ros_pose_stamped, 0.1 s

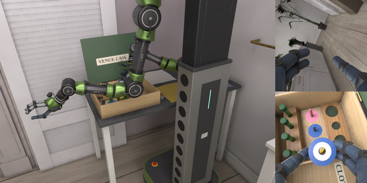R 325 283 131, 10 51 -86, 98 -18 1, 41, tips 0 -28 145, 12 29 147, -12 30 146. L 193 843 145, 2 98 -22, 31 -21 -93, 44, tips 0 31 146, 12 -30 147, -12 -30 147. Base. Camera -848 729 715, 80 -38 -46, -45 -89 -4
right_pose: {position: {x: 0.3249, y: 0.2835, z: 0.1310}, orientation: {x: -0.740, y: -0.617, z: -0.207, w: 0.169}}
right_gripper: {position: 0.0409}
right_thumb: {thumb_x: 0.0000, thumb_y: -0.0283, thumb_z: 0.1447}
right_index: {index_x: 0.0115, index_y: 0.0294, index_z: 0.1466}
right_middle: {middle_x: -0.0115, middle_y: 0.0299, middle_z: 0.1464}
left_pose: {position: {x: 0.1925, y: 0.8431, z: 0.1452}, orientation: {x: -0.771, y: -0.113, z: -0.106, w: 0.617}}
left_gripper: {position: 0.0437}
left_thumb: {thumb_x: 0.0000, thumb_y: 0.0310, thumb_z: 0.1455}
left_index: {index_x: 0.0115, index_y: -0.0298, index_z: 0.1465}
left_middle: {middle_x: -0.0115, middle_y: -0.0298, middle_z: 0.1465}
base: {forward: 0.0000, left: 0.0000, turn_left: 0.000}

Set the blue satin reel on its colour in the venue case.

right_pose: {position: {x: 0.3177, y: 0.3342, z: 0.1130}, orientation: {x: -0.714, y: -0.650, z: -0.194, w: 0.174}}
right_gripper: {position: 0.0265}
right_thumb: {thumb_x: 0.0000, thumb_y: -0.0133, thumb_z: 0.1407}
right_index: {index_x: 0.0115, index_y: 0.0158, index_z: 0.1436}
right_middle: {middle_x: -0.0115, middle_y: 0.0162, middle_z: 0.1434}
left_pose: {position: {x: 0.1926, y: 0.8429, z: 0.1452}, orientation: {x: -0.771, y: -0.112, z: -0.106, w: 0.618}}
left_gripper: {position: 0.0443}
left_thumb: {thumb_x: 0.0000, thumb_y: 0.0309, thumb_z: 0.1455}
left_index: {index_x: 0.0115, index_y: -0.0307, index_z: 0.1469}
left_middle: {middle_x: -0.0115, middle_y: -0.0307, middle_z: 0.1469}
base: {forward: 0.0000, left: 0.0001, turn_left: 0.000}
